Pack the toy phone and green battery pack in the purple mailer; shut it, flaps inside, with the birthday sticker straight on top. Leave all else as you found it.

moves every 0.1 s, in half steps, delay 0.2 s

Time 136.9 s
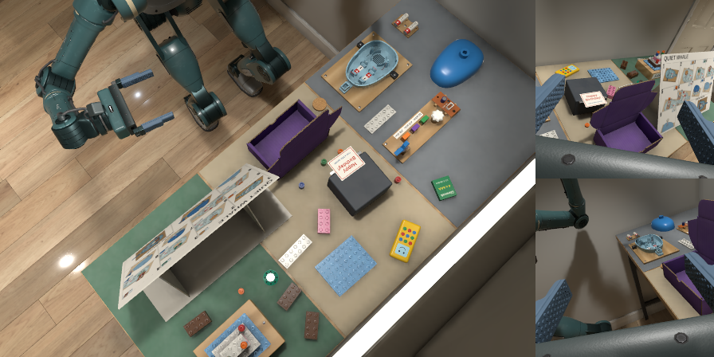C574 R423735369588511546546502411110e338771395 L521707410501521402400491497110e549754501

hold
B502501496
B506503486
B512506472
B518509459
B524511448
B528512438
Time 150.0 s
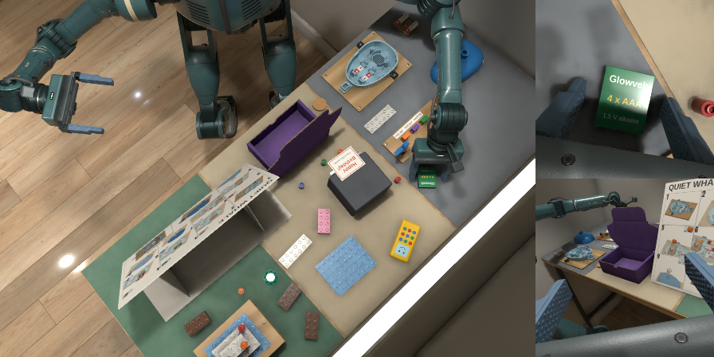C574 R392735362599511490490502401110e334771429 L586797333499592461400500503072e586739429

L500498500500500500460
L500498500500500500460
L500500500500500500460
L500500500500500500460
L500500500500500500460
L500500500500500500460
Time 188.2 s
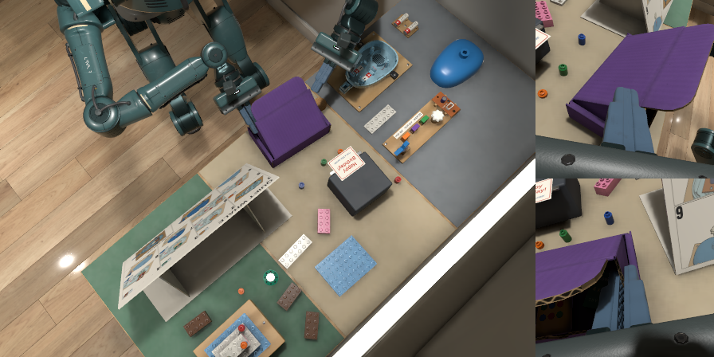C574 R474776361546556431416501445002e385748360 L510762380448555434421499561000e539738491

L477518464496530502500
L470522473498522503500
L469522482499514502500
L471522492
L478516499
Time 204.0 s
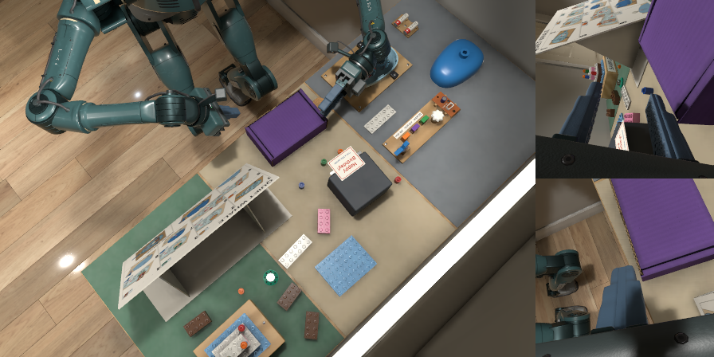C574 R463766369555578531549500413000e359736359 L517770370435521427514598515044e545764484

B524533478
B523532479
B521530480
B518526482
B515522486
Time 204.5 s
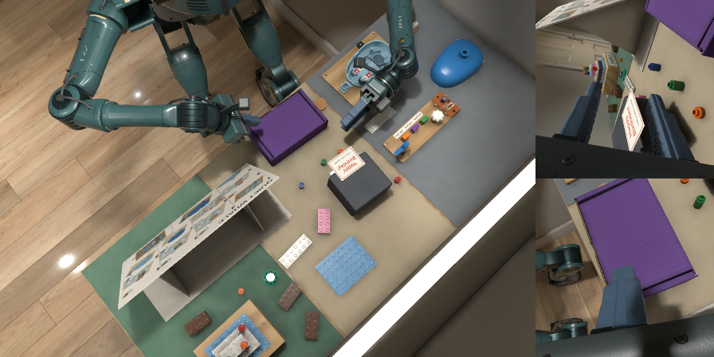C574 R476766363557578526542500409000e372736362 L530770359429521433515598514044e567764471

B511516490
B507510493
hold
hold
hold
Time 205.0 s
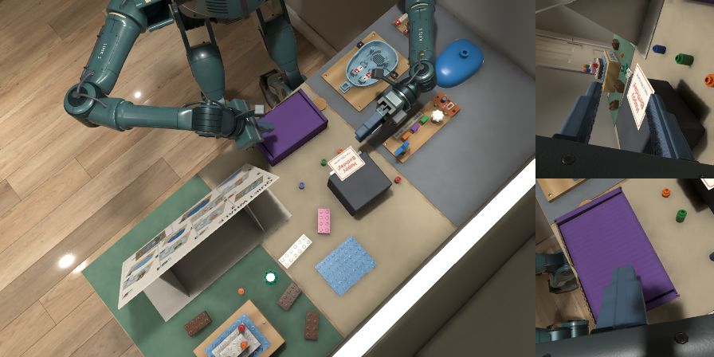C574 R484766359558578523537500407000e379736363 L538770353425521437516598514044e580764462

L495516496 B500501500
L490532493
L481532486
L473524480
L469518475
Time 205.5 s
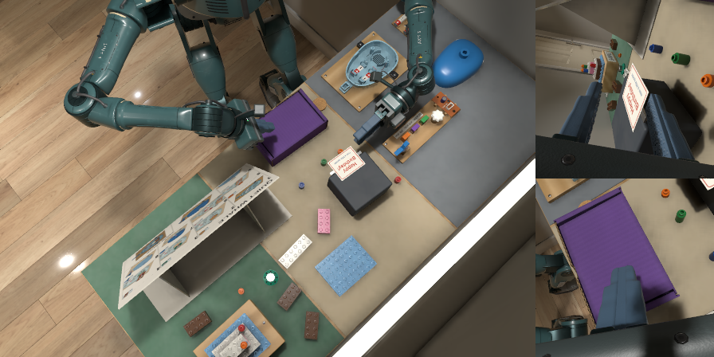C574 R484766359558578523537500407000e380736363 L536773352425521437516598513044e579766461

L470512473
L472508477
L477506481
L487504488
hold
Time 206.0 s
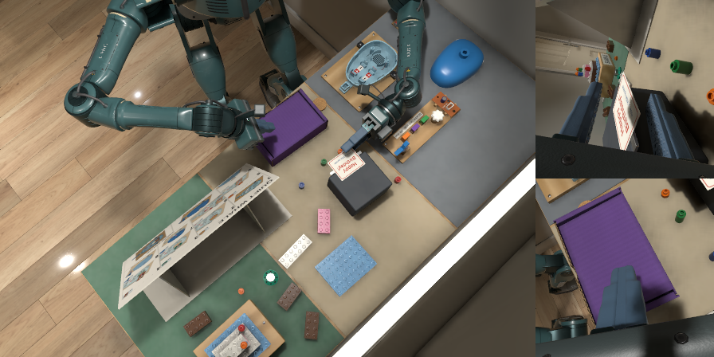C574 R484766359558578523537500407000e380736363 L529778346425521437516598513044e576769455

hold
L502498501500502500460
L500500500500502500460
L500500500500500500462
hold
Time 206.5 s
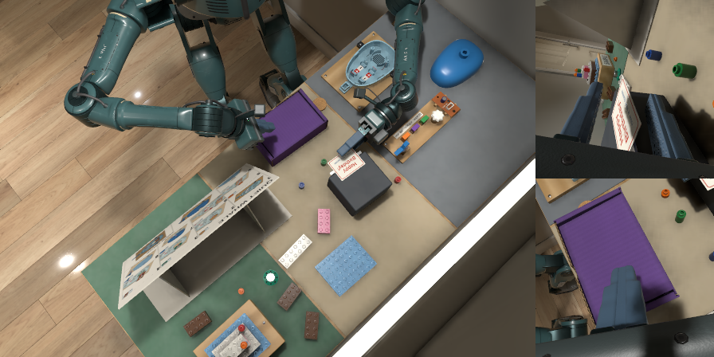C574 R484766359558578523537500407000e380736363 L527778344425521437516598514038e575769453

hold
hold
hold
hold
hold
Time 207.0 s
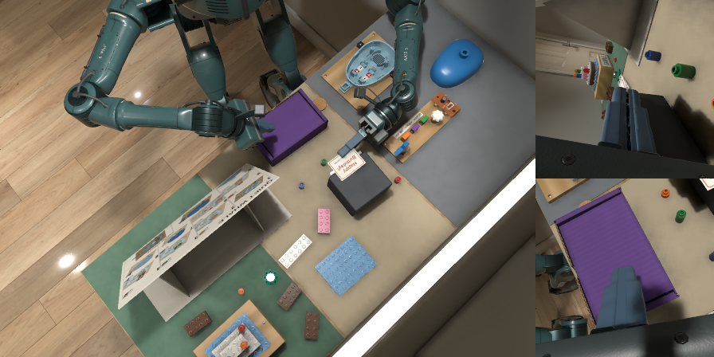C574 R484766359558578523537500407000e380736363 L527779344425521437516598514000e575769453

L499494502
L498490503
L498488503
L498490503
hold
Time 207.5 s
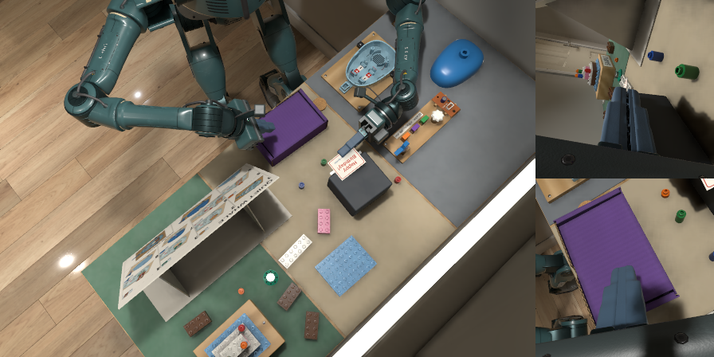C574 R484766359558578523537500407000e380736363 L527777344425521437516598513000e575769453

hold
hold
hold
hold
L498500499
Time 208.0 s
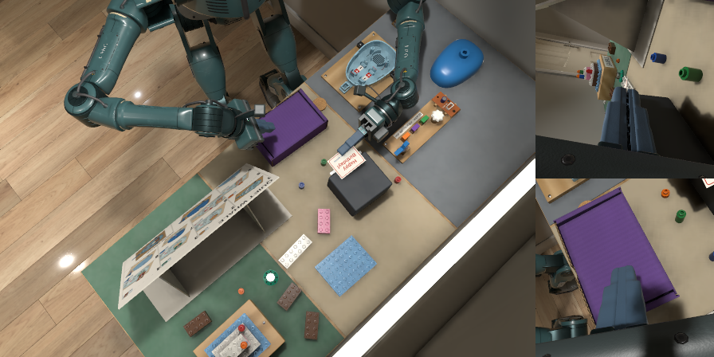C574 R484766359558578523537500407000e380736363 L527776345425521437516598514000e576768453

hold
hold
hold
L496482505
L489466512
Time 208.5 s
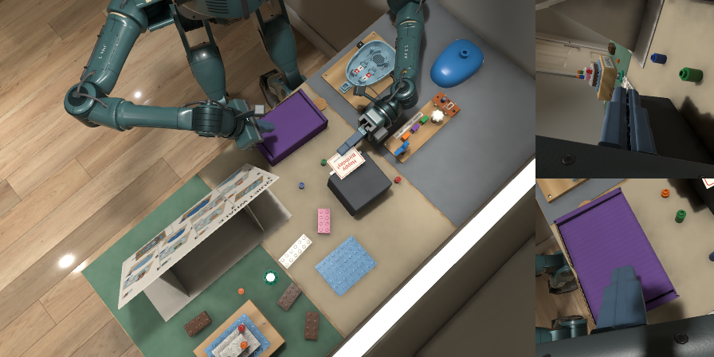C574 R484766359558578523537500407000e380736363 L526776345425521437516598514000e576768453

L468460526504500495500
L448466541507500490500
L430480553511498485500e529442518
L418494559514500481500e525432506
L411502561515500479500
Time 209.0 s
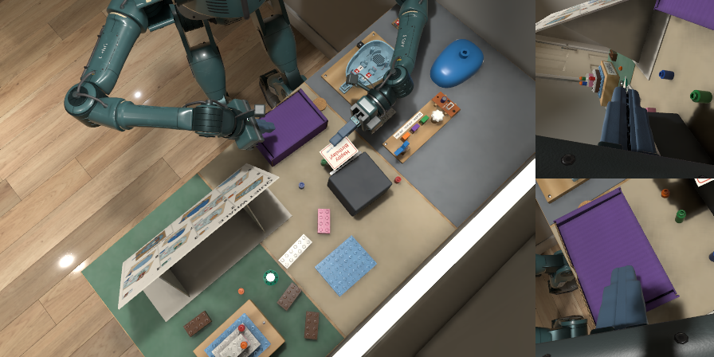C574 R484766359558578523537500407000e380736363 L520769350426525438520597516000e580762456

L412508560516500477500
L416514558515502479500
L422520550516502482500
L441520536512500487500
L462514525507500490500
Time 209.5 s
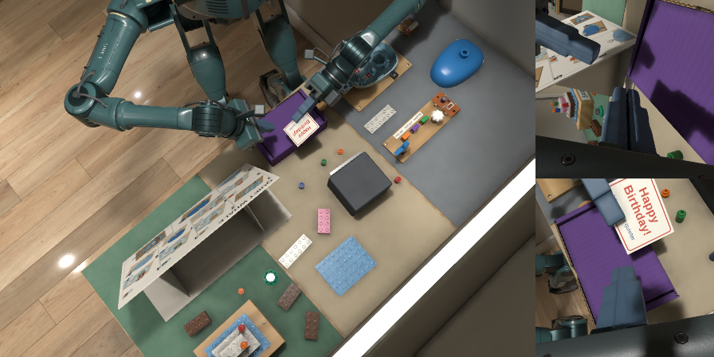C574 R484766359558578523537500407000e380736363 L496770366433547442538588529000e583746453

L482506511
hold
hold
hold
R502508504500496500500 L502508501498500499500
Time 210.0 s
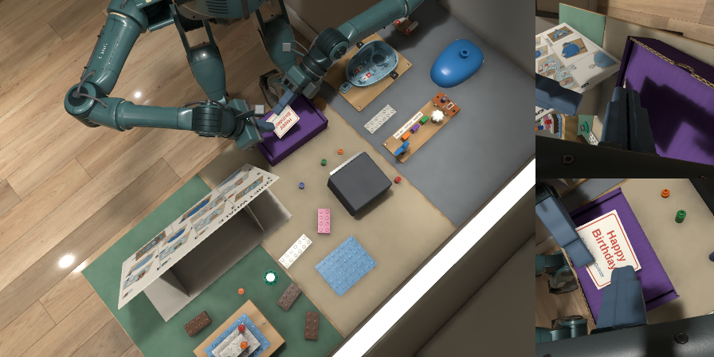C574 R484766359558578523537500407000e380736363 L487773372437556446544583534000e581745447

R506516509498490499500 L503518502497502498500
R511528513497484498500 L505524504497502498500
R511536515497480498500 L505524504495502496500
R511538518497480498500 L504522505495502496500
R511536515497484498500 L502518504495502496500
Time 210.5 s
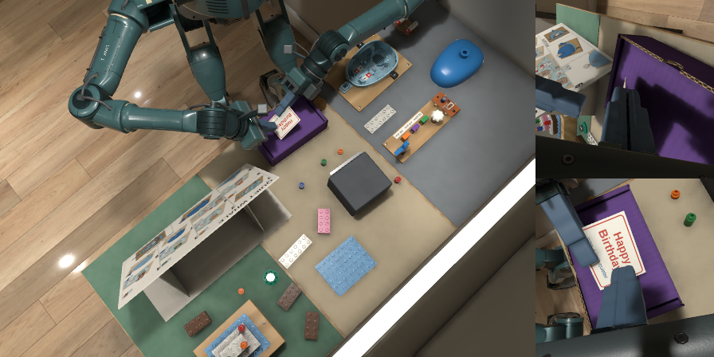C574 R485770361557578527545498411000e381738362 L488776372438556445546583531000e581747448

R510532510498490499500 L502510501
R509528509498494499500
R508524506
R506520505 L500500500
R503512502
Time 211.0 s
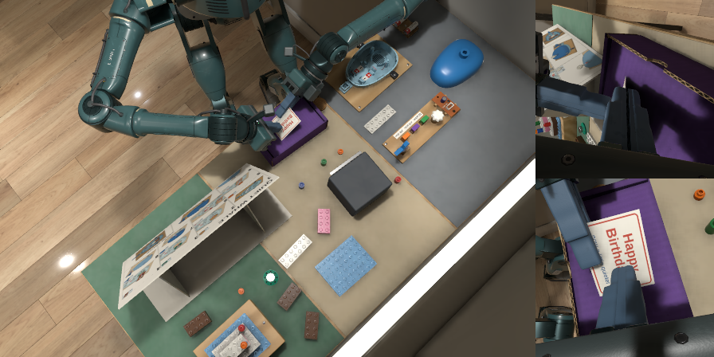C574 R488779365555577532555496417000e384743362 L488780373438555444548583529000e581749449

hold
hold
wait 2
R500500497
hold
hold
